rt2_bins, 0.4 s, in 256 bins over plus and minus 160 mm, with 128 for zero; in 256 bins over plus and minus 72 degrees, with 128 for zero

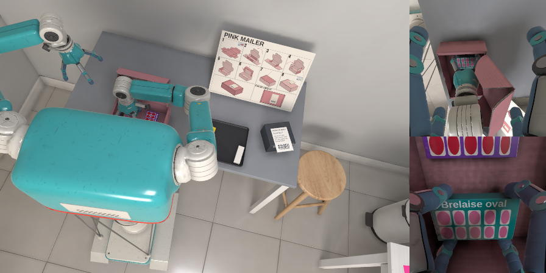R 357 41 39, 1 -1 -100, -64 77 -1, 76, tips 0 -45 123, 47 0 123, 0 44 123, -46 0 123. L 393 197 285, 6 -19 -98, 78 63 -7, 126, tips 0 72 123, 73 0 123, 0 -73 123, -73 0 123. Base. Camera -271 -241 1256, 43 -5 -90, 11 -99 10

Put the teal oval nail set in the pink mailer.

0 128 127 112 128 128 128 132 128 128 128 128 128 128 128 128 128 128 128 128 128 128 128 128 128 128 0 128 128 128 128 128 128 128 128 128 128 128 128 128 128 128
